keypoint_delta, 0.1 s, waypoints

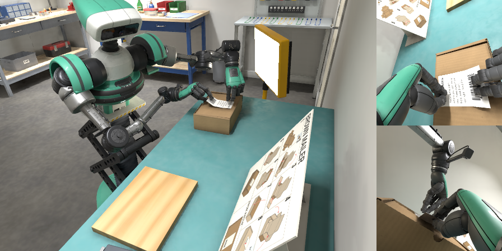R 72 519 1063, 83 44 -35, 41 -90 -17, 0, tips 15 39 124, 23 49 125, 6 52 125, -10 43 56, -22 42 51. L 154 515 1040, -1 99 13, -7 -13 99, 0, tips 14 -36 123, 22 -46 124, 6 -48 125, -10 -41 60, -22 -40 55. Base. Camera 616, -3 53 85, 100 5 0

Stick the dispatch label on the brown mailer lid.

R499501499499500501499500501t502510497i498494498m500496498r500499500l501499501 L496517495501499504501500495t501499500i501497500m500500500r500500500l501500499 B500500500
